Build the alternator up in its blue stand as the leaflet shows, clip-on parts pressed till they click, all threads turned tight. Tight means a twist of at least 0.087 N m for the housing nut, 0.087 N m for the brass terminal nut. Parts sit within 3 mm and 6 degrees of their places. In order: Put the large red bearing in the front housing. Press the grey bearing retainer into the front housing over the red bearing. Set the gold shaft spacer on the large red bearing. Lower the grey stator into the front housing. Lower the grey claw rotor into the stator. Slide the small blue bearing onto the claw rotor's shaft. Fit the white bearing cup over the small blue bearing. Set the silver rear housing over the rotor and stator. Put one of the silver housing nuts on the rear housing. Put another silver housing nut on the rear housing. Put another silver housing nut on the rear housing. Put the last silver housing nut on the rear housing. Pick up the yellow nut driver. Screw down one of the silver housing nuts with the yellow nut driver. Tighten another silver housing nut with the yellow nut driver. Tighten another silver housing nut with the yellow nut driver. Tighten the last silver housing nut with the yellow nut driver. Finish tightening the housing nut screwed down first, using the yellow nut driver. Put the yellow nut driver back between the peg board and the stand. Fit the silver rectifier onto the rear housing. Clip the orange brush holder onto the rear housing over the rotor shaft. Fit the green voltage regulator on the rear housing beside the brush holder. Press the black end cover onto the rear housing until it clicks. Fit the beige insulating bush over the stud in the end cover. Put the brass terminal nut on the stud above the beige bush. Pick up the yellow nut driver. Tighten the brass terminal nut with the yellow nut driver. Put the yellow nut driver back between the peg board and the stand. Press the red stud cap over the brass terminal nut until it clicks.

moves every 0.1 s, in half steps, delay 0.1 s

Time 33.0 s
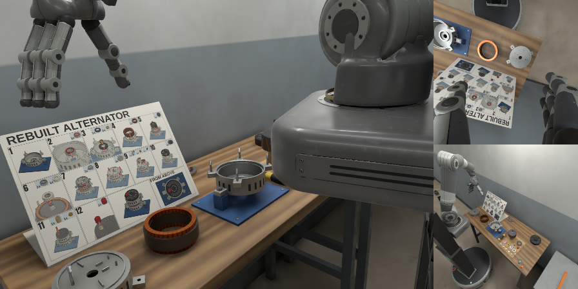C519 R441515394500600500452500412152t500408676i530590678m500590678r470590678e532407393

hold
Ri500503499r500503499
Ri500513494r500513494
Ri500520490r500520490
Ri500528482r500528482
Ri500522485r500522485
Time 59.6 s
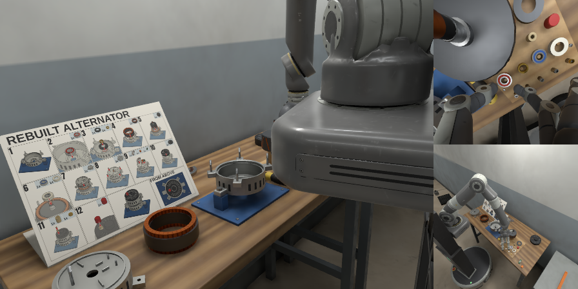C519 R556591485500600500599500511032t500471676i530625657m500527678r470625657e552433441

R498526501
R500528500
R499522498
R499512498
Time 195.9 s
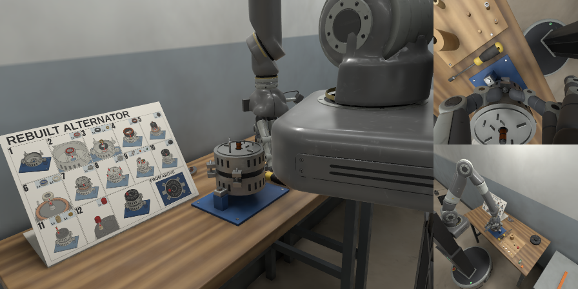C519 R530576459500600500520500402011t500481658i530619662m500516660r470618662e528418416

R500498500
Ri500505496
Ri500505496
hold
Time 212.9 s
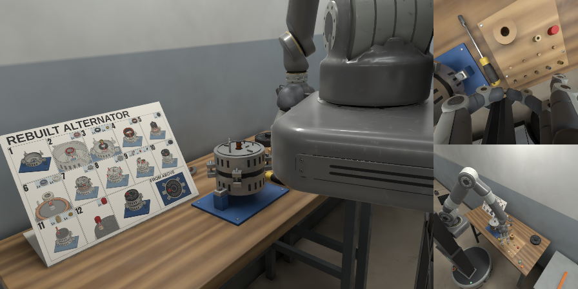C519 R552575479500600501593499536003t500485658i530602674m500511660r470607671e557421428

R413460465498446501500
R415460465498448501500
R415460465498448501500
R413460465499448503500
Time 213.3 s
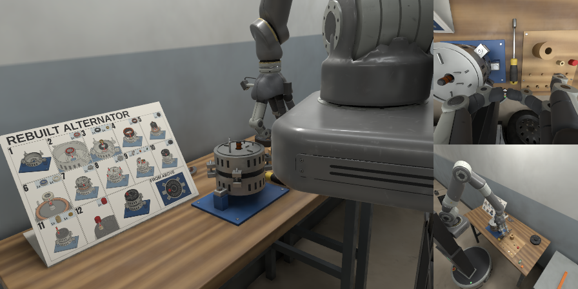C519 R532566471501600500570499571003t500485658i530602674m500511660r470607671e551415419

R413460465499448503500
R415460465498446501500
R413460465498446501500
R415464467498450501500e491494484
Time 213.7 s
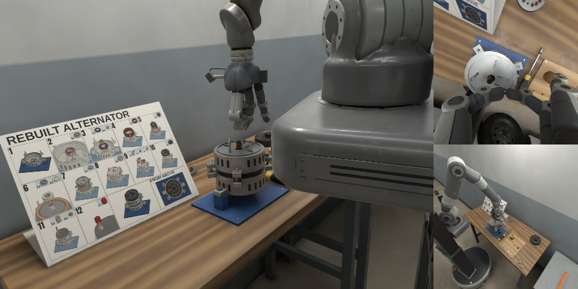C519 R513557463500600500535500594003t500485658i530602674m500511660r470607671e547411411

R421470469500452500500e491496490
R435486475500458500500
R449506479498468501500
R464530486499480503500
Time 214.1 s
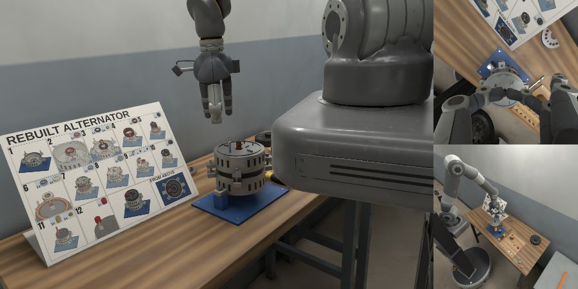C519 R494551455501600500496500600003t500485658i530602674m500511660r470607671e543411409

R482552495499490503500
R495562497
R499562498500500500500
R499556498
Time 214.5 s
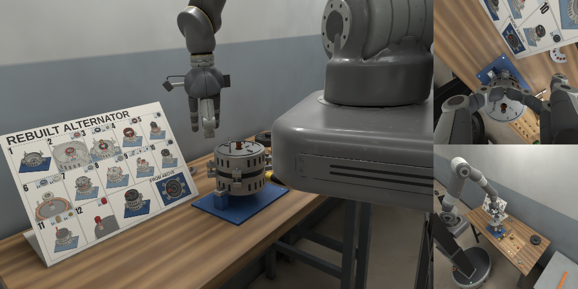C519 R491561454500600499488501599003t500485658i530602674m500511660r470607671e540415416

R499542498
R500528500
R502514499
R501506502
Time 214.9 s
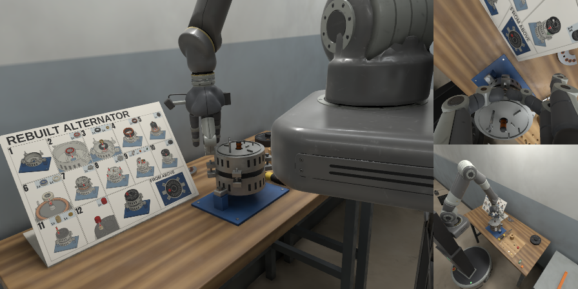C519 R490571453500600499488501599003t500485658i530602674m500511660r470607671e535420422

R500502500
hold
Rt500505497i500506496m500495498
hold
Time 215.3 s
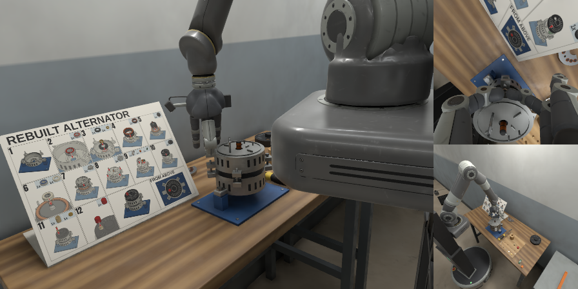C519 R491572453500600500489500599003t500485658i530602674m500511660r470607671e535420423

hold
R500504500
R500508500
R498512501
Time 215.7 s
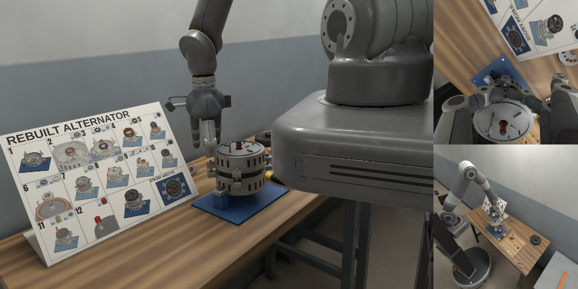C519 R491572453500600500489500599002t500485658i530603674m500511661r470607671e534420423

R498516501
R500516500
R500514500
R500510500
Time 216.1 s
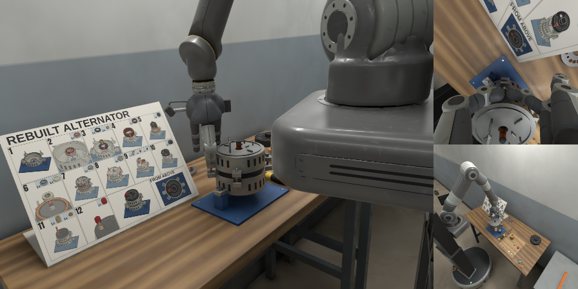C519 R490576453500600500489500599003t500485658i530603674m500511661r470607671e532422425

R500506500
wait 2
Rt500502499i500503498m500497499
R500500500t500501500i500501500m500499500r500501500
Rt500498500m500502500
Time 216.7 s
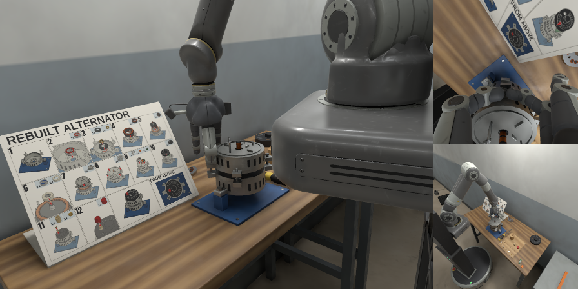C519 R490577453500600500489500599003t500485658i530602674m500511661r470607671e532422425

R500500500t500497500m500503500
Rt500495500m500505500
Rt500497500i500510493m500505500r500508495
R500498500i500513491r500512491
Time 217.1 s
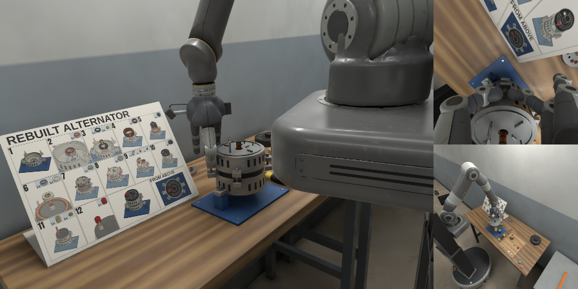C519 R490577453500600500489500599009t500482658i530603673m500514661r470607670e532422425

R500496500i500512491r500512491
R500494500i500512490r500510492
R500492500i500510492r500507494
R500494500i500508493
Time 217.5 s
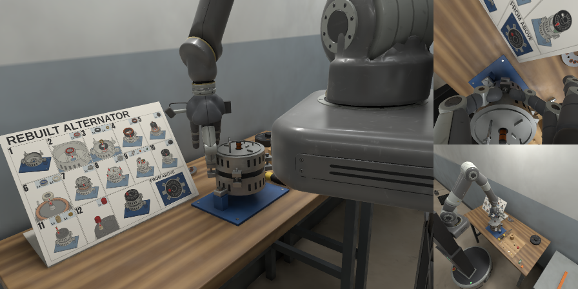C519 R490576453500600500489500599013t500481658i530618662m500517661r470621660e532422425

R500496500
Ri500502498r500502498
hold
hold
R500496500t500499500
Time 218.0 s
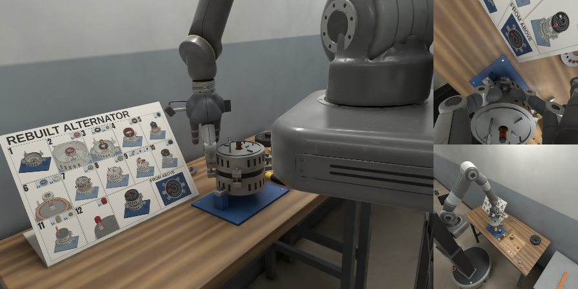C519 R490575453500600500489500599013t500481658i530625657m500517661r470624657e533421424

R500488500
R500476500e518488490
R500462500
R502446499
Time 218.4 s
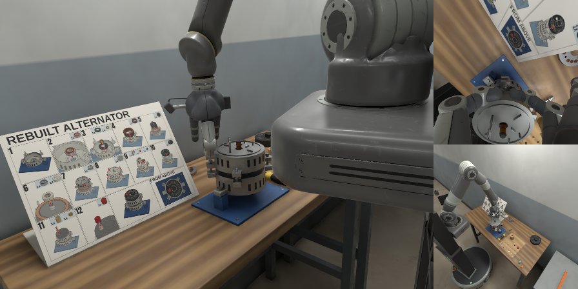C519 R490572453500600500489500599013t500480658i530625656m500517661r470625657e535420423

R502436499
R509438503500504500500
R518448509500510500500
R537466517498522501500
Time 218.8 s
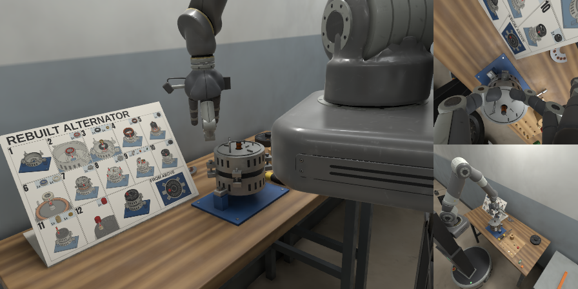C519 R491559454500600501490499599014t500480658i530625656m500517661r470625657e540413414

R554486524498532501500
R572506533499540498500
R582520539499546498500
R586528539500550500500
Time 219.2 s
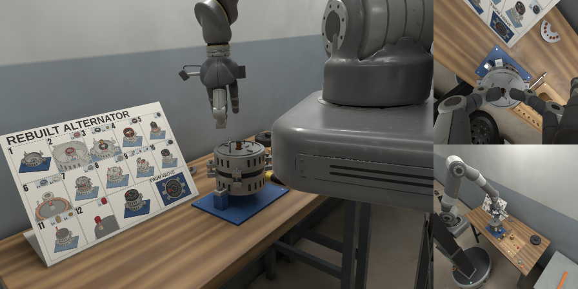C519 R503555459500600500513500599014t500480658i530625656m500517661r470625657e545411411

R591528540500552500500e527510525
R591528540500552500500e528512527
R589528540502550499500e523514526
R589526540502550499500
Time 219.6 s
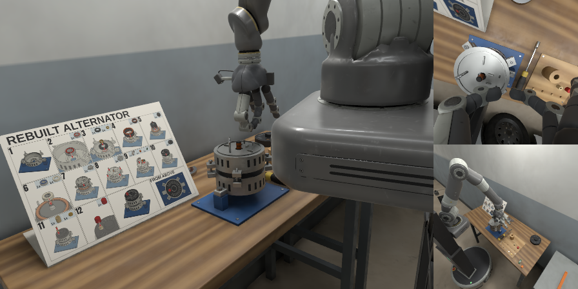C519 R523561468499600499551501586014t500480658i530625656m500517661r470625657e551413416

R589526540499550498500
R589528540501550497500
R589528540502552499500
R589526540502550499500
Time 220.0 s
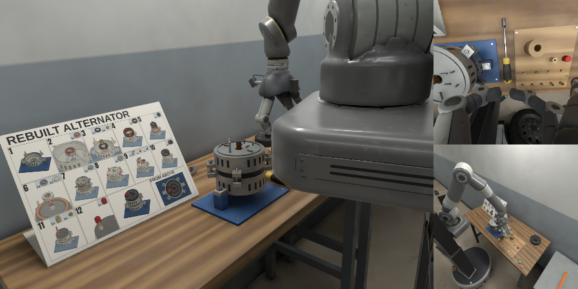C519 R545569479500600499583500555014t500480658i530625656m500517661r470625657e558419425

R591526540502550499500
R591528540502550499500
R588528539499550498500e532532534
R586528539499550498500
